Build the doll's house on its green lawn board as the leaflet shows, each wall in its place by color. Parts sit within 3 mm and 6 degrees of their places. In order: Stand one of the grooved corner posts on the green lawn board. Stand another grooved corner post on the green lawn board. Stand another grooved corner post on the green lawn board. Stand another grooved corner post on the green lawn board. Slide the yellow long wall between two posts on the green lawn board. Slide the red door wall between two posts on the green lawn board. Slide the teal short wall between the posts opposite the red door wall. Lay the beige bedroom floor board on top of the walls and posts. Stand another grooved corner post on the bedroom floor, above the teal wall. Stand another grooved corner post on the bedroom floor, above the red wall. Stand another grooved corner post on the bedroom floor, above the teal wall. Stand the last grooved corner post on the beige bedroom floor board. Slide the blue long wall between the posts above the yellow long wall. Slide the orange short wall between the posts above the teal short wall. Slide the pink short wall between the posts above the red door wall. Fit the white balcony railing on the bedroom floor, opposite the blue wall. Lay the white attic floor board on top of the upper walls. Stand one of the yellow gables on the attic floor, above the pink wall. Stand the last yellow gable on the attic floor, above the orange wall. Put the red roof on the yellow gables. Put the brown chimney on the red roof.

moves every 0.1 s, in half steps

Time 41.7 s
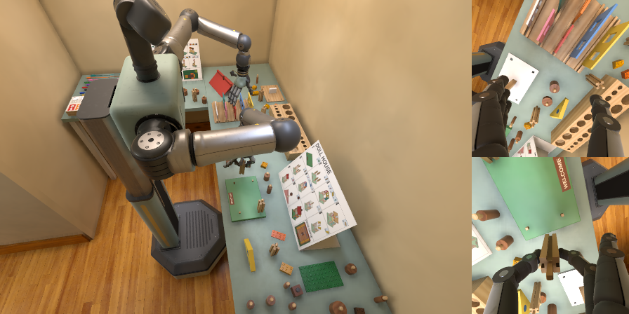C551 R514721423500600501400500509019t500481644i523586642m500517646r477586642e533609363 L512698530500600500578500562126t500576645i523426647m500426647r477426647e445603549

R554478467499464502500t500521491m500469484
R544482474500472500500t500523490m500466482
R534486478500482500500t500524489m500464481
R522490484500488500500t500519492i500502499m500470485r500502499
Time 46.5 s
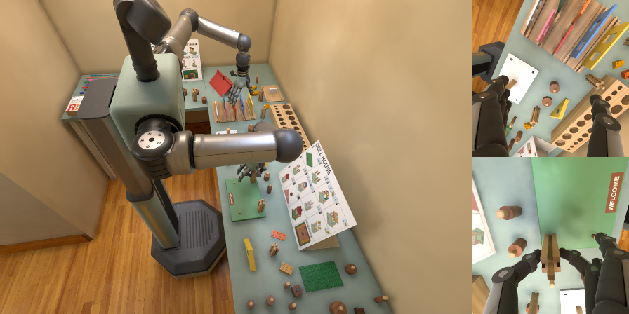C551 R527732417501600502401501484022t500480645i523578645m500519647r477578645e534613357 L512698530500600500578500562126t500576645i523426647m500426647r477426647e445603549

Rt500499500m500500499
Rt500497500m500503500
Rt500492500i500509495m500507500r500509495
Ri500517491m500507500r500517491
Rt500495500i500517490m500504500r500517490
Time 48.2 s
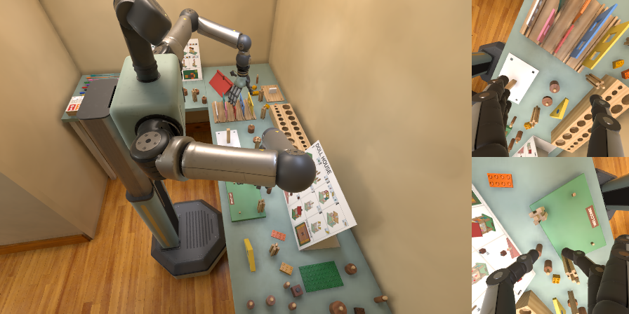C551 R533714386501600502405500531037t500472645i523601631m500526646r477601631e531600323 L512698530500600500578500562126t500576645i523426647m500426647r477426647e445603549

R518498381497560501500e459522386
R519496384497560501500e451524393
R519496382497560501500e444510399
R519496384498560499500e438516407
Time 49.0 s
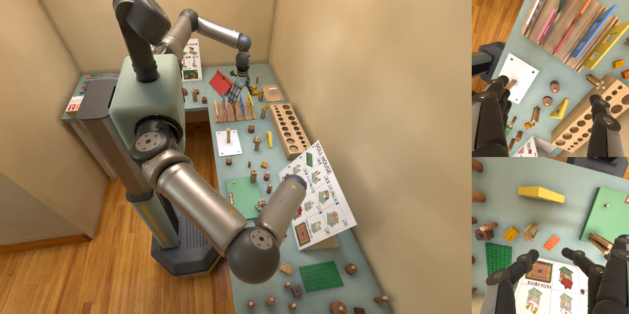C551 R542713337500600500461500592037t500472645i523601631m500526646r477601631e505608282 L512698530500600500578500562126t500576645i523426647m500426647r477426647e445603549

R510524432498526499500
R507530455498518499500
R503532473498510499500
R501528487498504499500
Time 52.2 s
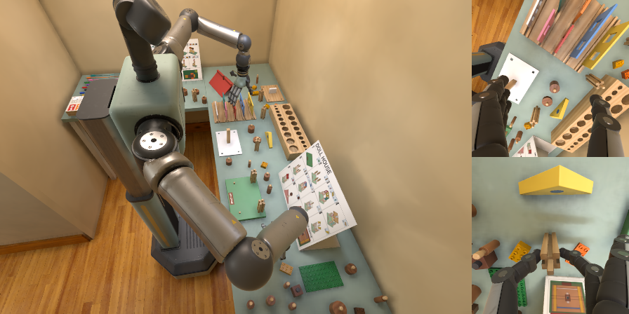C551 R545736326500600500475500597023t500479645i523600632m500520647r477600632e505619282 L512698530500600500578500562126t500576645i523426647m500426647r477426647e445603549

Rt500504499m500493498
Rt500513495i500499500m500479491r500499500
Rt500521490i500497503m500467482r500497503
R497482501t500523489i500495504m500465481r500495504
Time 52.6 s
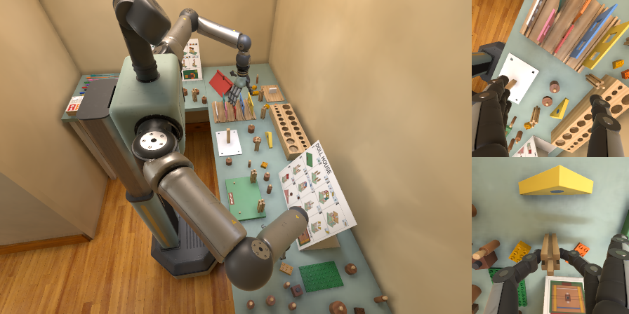C551 R545736326500600500475500597019t500481644i523597634m500517646r477597634e505619282 L512698530500600500578500562126t500576645i523426647m500426647r477426647e445603549

R496452505500496500500t500524489i500495504m500465482r500495504
R484442517500484500500i500495504r500495504
R466452537500466500500i500495503m500466482r500495503
R457468553500454500500
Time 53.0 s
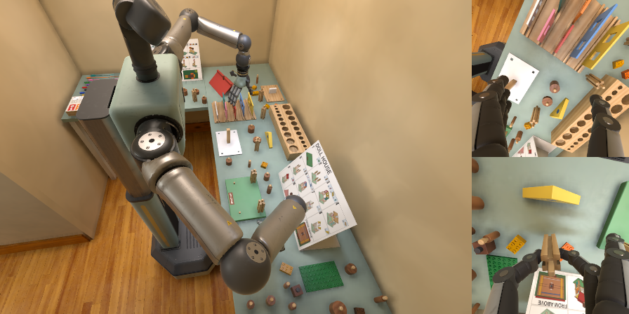C551 R541725332500600500458500591018t500482644i523590639m500517646r477590639e504615280 L512698530500600500578500562126t500576645i523426647m500426647r477426647e445603549

R456482555500452500500i500497502r500497502e521490518
R460488552502450501500i500494503r500494503e524490524
R462490547501450503500
R461490544501452503500
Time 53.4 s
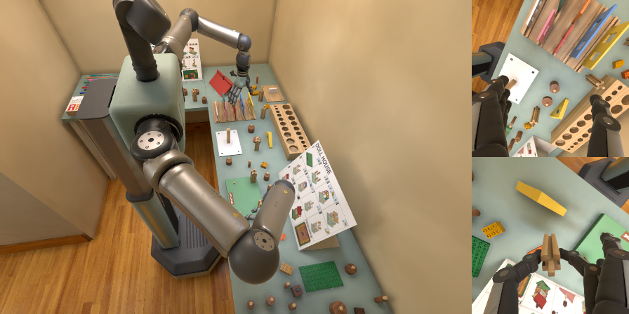C551 R533723342499600500430499572018t500482644i523584642m500517646r477584642e508613284 L512698530500600500578500562126t500576645i523426647m500426647r477426647e445603549

R463488545502452501500i500495502r500495502
R462488547500450500500
R462490547500450500500i500495502r500495502
R460490546502450501500
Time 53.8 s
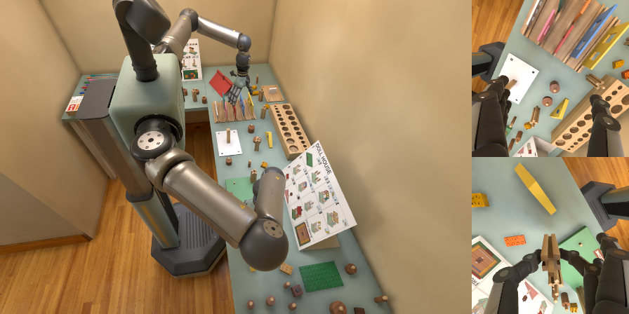C551 R524721353499600500407499537018t500482644i523579644m500517646r477579644e513613289 L512698530500600500578500562126t500576645i523426647m500426647r477426647e445603549

R460490546502452501500
R459490548502452501500e533494543
R459490549502452501500e539490550
R460488546500456500500e536494551
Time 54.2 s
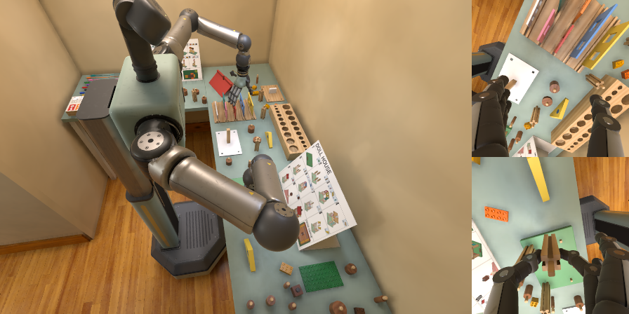C551 R516719364499600500400499501018t500482644i523578645m500517646r477578645e520612298 L512698530500600500578500562126t500576645i523426647m500426647r477426647e445603549

R464490541500466500500
R471492531502476501500
R480496520502484501500
R489496510500492500500
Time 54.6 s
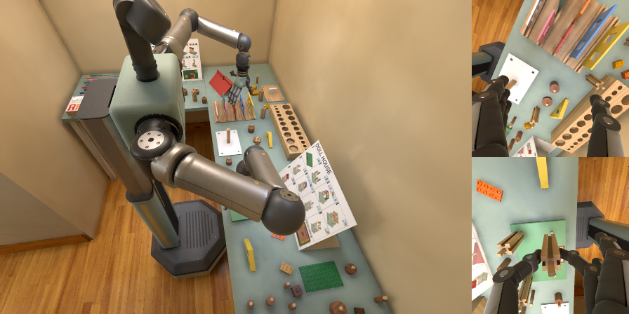C551 R510718371499600500401499484018t500482644i523578645m500517646r477578645e525612306 L512698530500600500578500562126t500576645i523426647m500426647r477426647e445603549

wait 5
R497500497
hold
hold
hold
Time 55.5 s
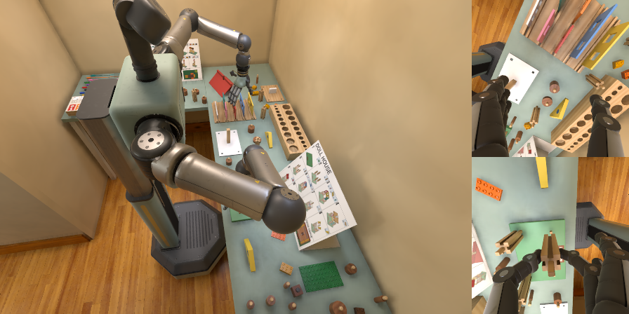C551 R510717371499600500401498484018t500482644i523578645m500517646r477578645e525612307 L512698530500600500578500562126t500576645i523426647m500426647r477426647e445603549

R497512497
R497526497498500499500
R495532496
R495530498498502499500
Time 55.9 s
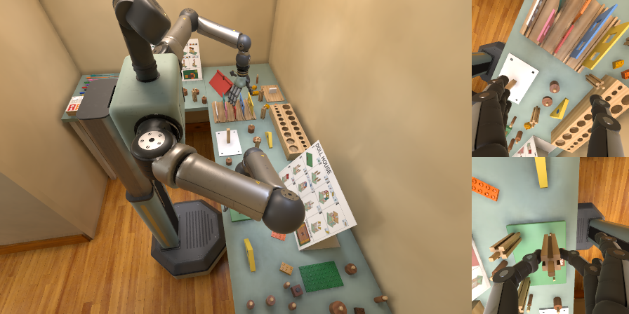C551 R510722370499600499401498484018t500482644i523578645m500517646r477578645e526615308 L512698530500600500578500562126t500576645i523426647m500426647r477426647e445603549

R495524498
R497518497
R497512497
R497506497
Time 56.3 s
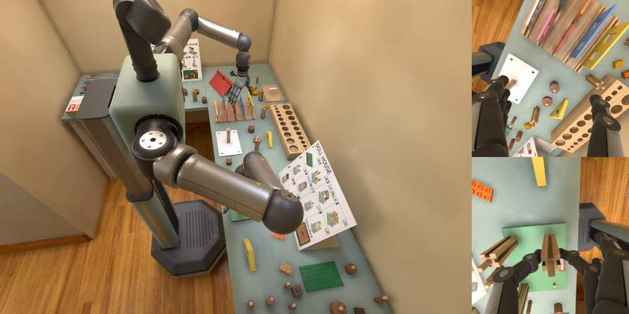C551 R509727370499600498401498485018t500482644i523578645m500517646r477578645e526618309 L512698530500600500578500562126t500576645i523426647m500426647r477426647e445603549

R499502497
hold
hold
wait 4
R497500501
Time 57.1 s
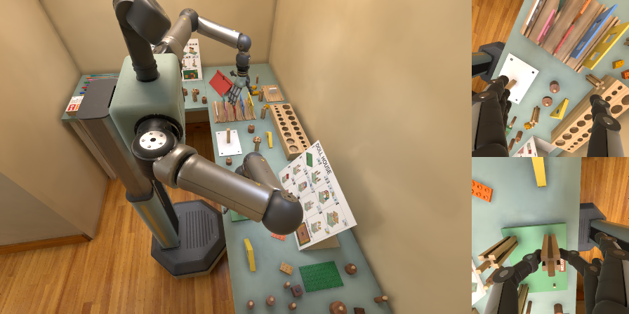C551 R509727370499600498401499485018t500482644i523578645m500517646r477578645e526619309 L512698530500600500578500562126t500576645i523426647m500426647r477426647e445603549

R497502503
R497504503
R498506499
R499508497
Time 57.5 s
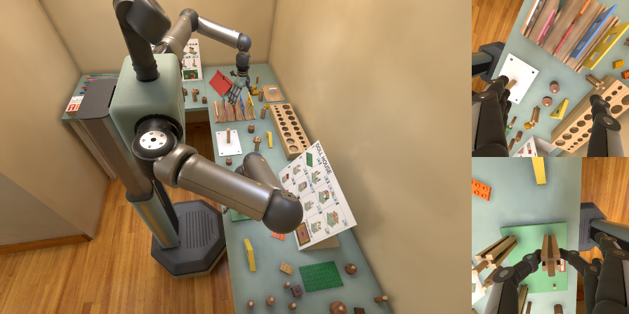C551 R509728371499600498401499485018t500482644i523578645m500517646r477578645e526620310 L512698530500600500578500562126t500576645i523426647m500426647r477426647e445603549

R499508497
R496508498
R496508498
R498510499
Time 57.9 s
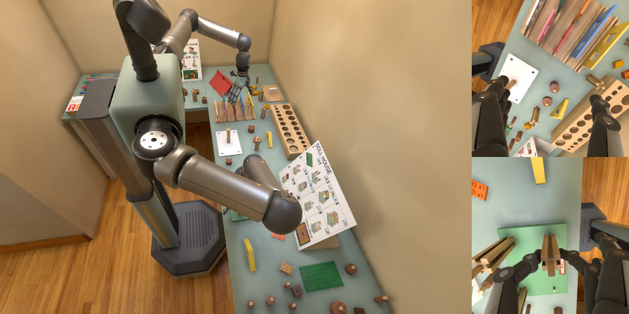C551 R509730371499600498401498485018t500482644i523578645m500517646r477578645e526621310 L512698530500600500578500562126t500576645i523426647m500426647r477426647e445603549

R500510500
R499508497
R499508497
R499498497
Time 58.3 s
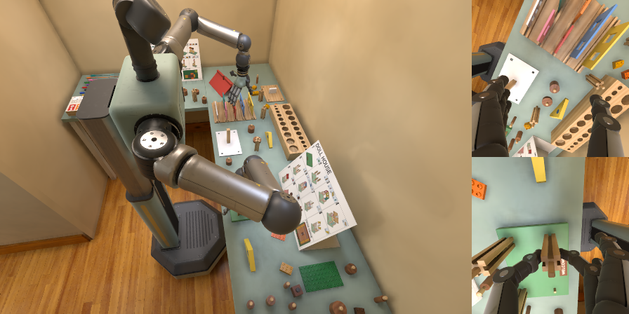C551 R509732371499600498401499485017t500482644i523578645m500517646r477578645e526622311 L512698530500600499578500562126t500576645i523426647m500426647r477426647e445603549

hold
hold
hold
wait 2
Li500499500r500499500
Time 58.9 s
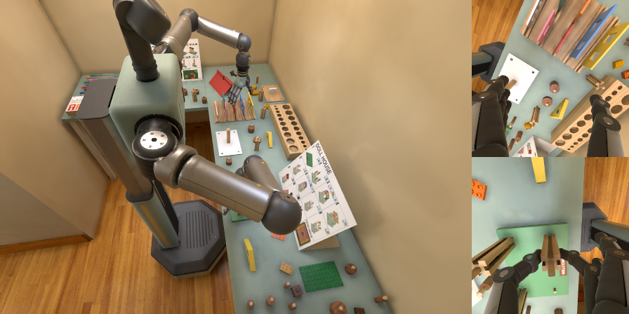C551 R509731371499600498401498485018t500482644i523578645m500517646r477578645e526622310 L512698530500600500578500562126t500576645i523426647m500426647r477426647e445603549

Li500494497r500494497
Li500484492r500484492
Li500480488r500480488
Li500482489r500482489
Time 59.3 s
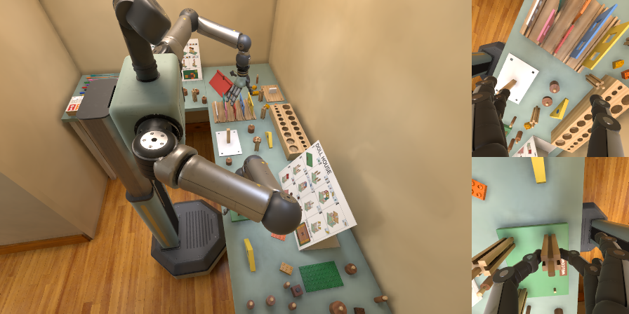C551 R509731371499600498401498485018t500482644i523578645m500517646r477578645e526622310 L512698530500600500578500562126t500576645i523409638m500426647r477409638e445603549

Li500487491r500487491
Li500491493r500491493
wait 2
Rt500515494m500476490 Lt500497500m500503500
Rt500504499m500494498 Lt500494500m500506500
Rt500499500m500500501 Lt500491500m500509500
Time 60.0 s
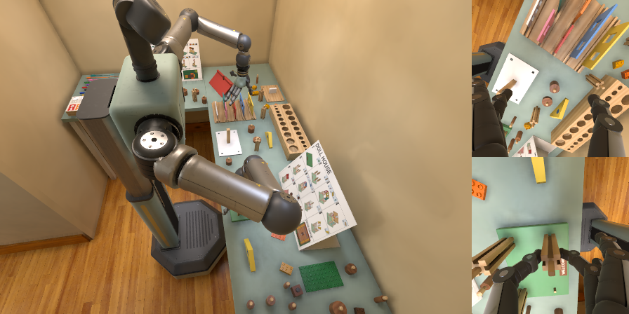C551 R509731371499600498401498485020t500481644i523578645m500519646r477578645e526622310 L512698530500600500578500562123t500571645i523399631m500431647r477399631e445603549

Rm500500499 Lt500490500m500509500
R497500497t500499499m500500499 Lt500490500m500510500
Rm500500499 Lt500492500m500510500
Rt500497500m500502500 Lt500494500m500511500
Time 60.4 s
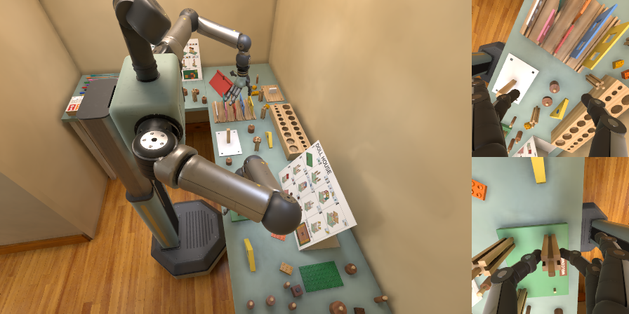C551 R509731371499600498401499485023t500479644i523578645m500520646r477578645e526622310 L512698530500600500578500562099t500560646i523399631m500444647r477399631e445603549

Rt500493500i500510495m500506500r500510495 Lt500494500m500511500
R498500499t500492501i500517491m500507501r500517491 Lt500494499m500511500
Rt500495501i500514492m500505501r500514492 Lt500493499m500511500
Ri500513491r500513491 Lt500492499m500511500
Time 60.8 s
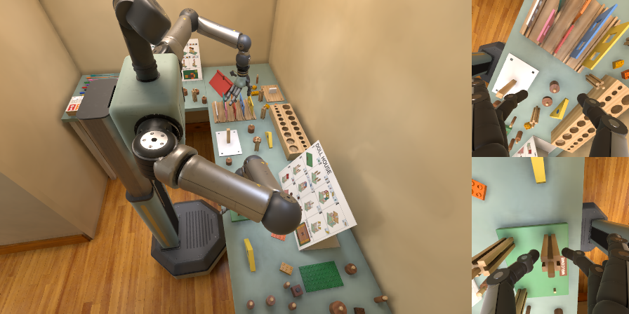C551 R509732371499600498401499485036t500473645i523593637m500526647r477593637e526622310 L512698530500600500578500562079t500553645i523399631m500457647r477399631e445603549

Ri500510492r500510492 Lt500492500m500512500
Ri500508494r500508494 Lt500491500m500510500
Ri500505496 Lt500491500m500505500
Rr500502498 Lt500491500m500504500
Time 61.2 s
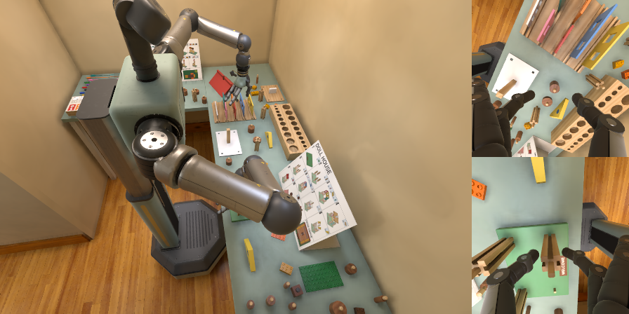C551 R509732371499600498401499485037t500472645i523603629m500527647r477602630e526622310 L512698530500600500578500562059t500544645i523399631m500467647r477399631e445603549

Lt500491500
Rr500501499 Lt500490500
Rr500504497 Lt500496499i500499499m500508498r500499499
Lt500499500i500498498m500500499r500498498
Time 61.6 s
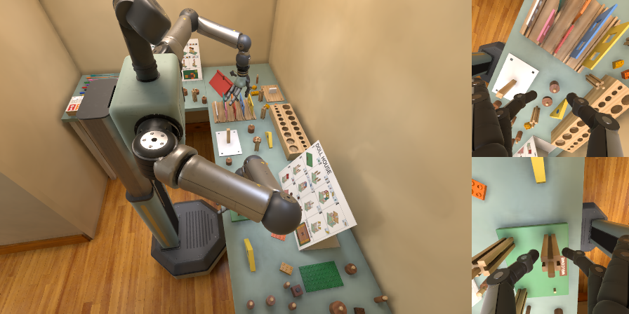C551 R509732371499600498401499485037t500472645i523602630m500527647r477602630e526622310 L512698530500600500578500562046t500536645i523400631m500472646r477400631e445603549

Rr500502498 Lt500498500
Lt500497500i500497497m500496501r500497497
Lm500498501
hold
hold
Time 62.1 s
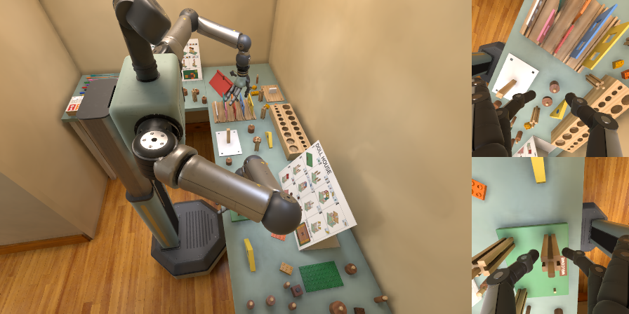C551 R509732371499600498401499485037t500472645i523602630m500527647r477603629e526622310 L512698530500600500578500562047t500533645i523400631m500469647r477400631e445603549

R499490497
R499464497
R502440496
R515424487500502500500
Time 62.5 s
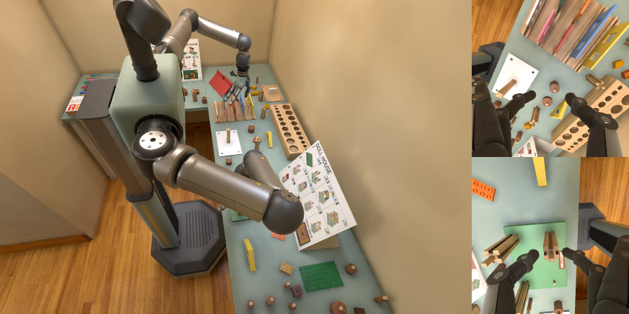C551 R509725371499600498401499485037t500472645i523602630m500527647r477603629e526618309 L512698530500600500578500562047t500533645i523400631m500469647r477400631e445603549

R536424472500512500500
R564450454498532499500
R583478440498548499500e464476443 L503500488500502500500
R584490434500556500500e462484446 L514512464500510500500
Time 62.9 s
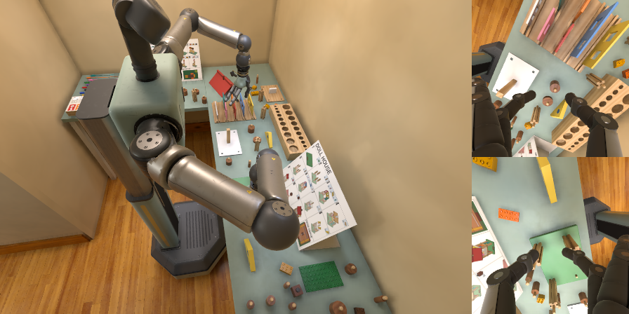C551 R522713362499600498400499507037t500472645i523602630m500527647r477603629e519609298 L512698529500600499579501562047t500533645i523400631m500469647r477400631e446603549

R572492431501558498500e462492453 L525526439500522500500
R545490424499558497500e454498445 L535536415500534500500
R515488417499558497500e445500441 L542540400501542498500
R482488416501558498500 L544544390501548498500e602512462
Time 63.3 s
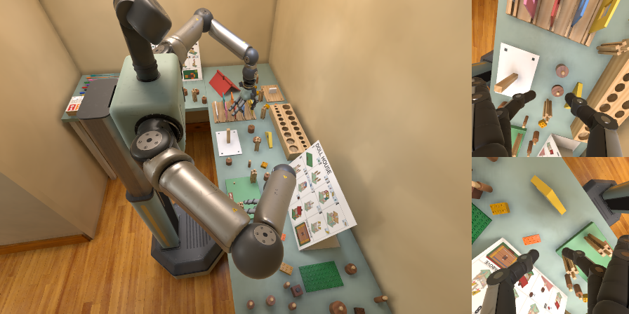C551 R533711344499600499416500554037t500472645i523602630m500527647r477603629e509608285 L521707510500600500593500537047t500533645i523400631m500469647r477400631e462601544

R456490422501556498500 L543546392501550498500e602524453
R441490430498554499500 L540544400498548499500
R437490439498550499500 L538538410498544499500
R440492452500542500500 L532534422499536497500
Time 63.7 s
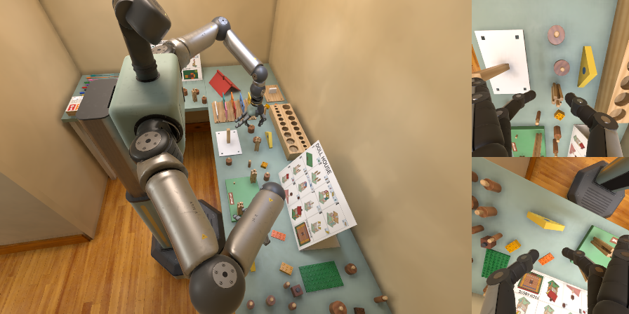C551 R520709329500600499443500582037t500472645i523602630m500527647r477603629e490610271 L530717489500600500600500503047t500533645i523400631m500469647r477400631e483605533

R447492461500534500500 L527528433501528498500
R456494470500524500500 L523522449500520500500
R465496476500518500500 L517518462498514499500
R474496484500512500500 L511512474499508497500
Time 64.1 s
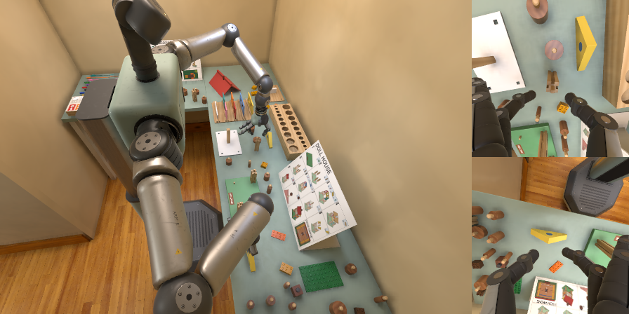C551 R512708322500600500458500591037t500472645i523602630m500527647r477603629e476612265 L535722478500600500599500489047t500533645i523400631m500469647r477400631e493609524

R484496493500506500500 L506506485501504498500
R492498499 L501502494500502500500
L498500499
hold
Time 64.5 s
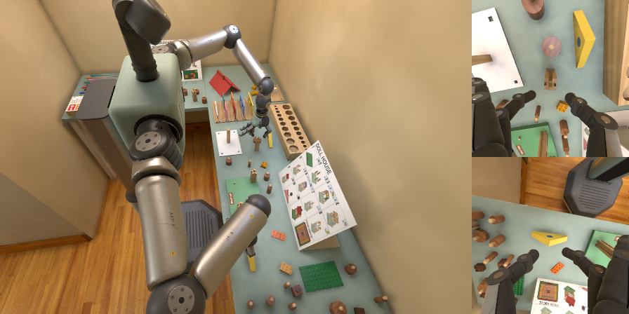C551 R511708321500600500460500592037t500472645i523602630m500527647r477603629e473613264 L536722476500600500599500488047t500533645i523400631m500469647r477400631e495609522

R497498501
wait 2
L498498504
R497498503 Le503492497
L498500504
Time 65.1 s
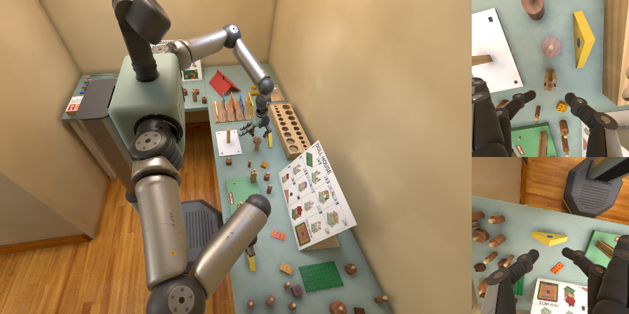C551 R510708321500600500460500592037t500472645i523602630m500527647r477603629e473612264 L536722477500600500599500488047t500533645i523400631m500469647r477400631e495609522

hold
hold
L501522507i500498498m500501500r500498498
L503546512t500496500m500505500
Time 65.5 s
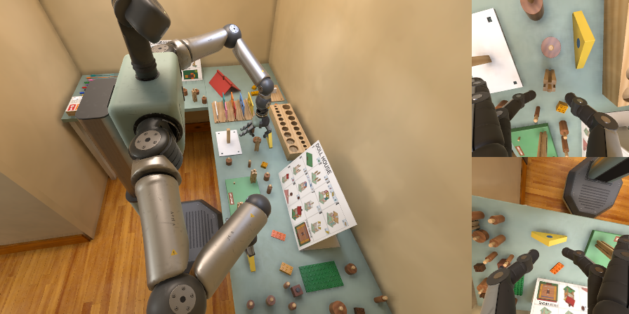C551 R510708321500600500460500592037t500472645i523602630m500527647r477603629e473612264 L536724477500600500599500488047t500533645i523400631m500469647r477400631e495609522

L500554509t500495500
L498548504t500499500m500502500
L497536501t500493499i500498498m500510498r500498498
L497522501t500499500i500497497m500501500r500497497
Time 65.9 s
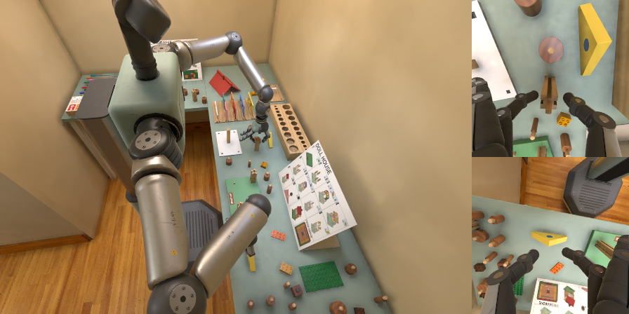C551 R511708322500600500460500592037t500472645i523602630m500527647r477603629e473612264 L537735478500600500599500488038t500530645i523401632m500474646r477401632e497616520

L498510499t500496500i500497497m500505499r500497497
Lt500500501i500496496m500497501r500497498
hold
Lt500501500r500496497
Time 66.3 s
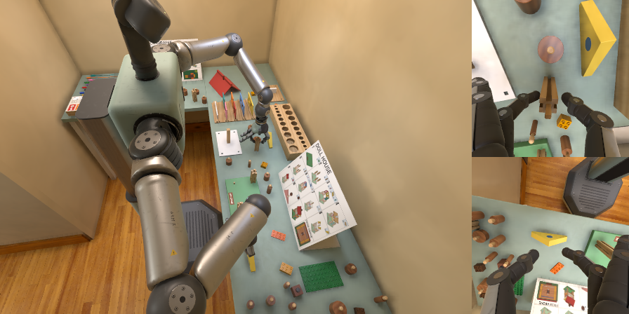C551 R510708321500600500460500592037t500472645i523602630m500527647r477603629e473612264 L537737478500600500599500488035t500528645i523401633m500475647r477400631e497617520

Lt500498500m500502500
Lt500494500m500506500
hold
Lt500494500m500505500
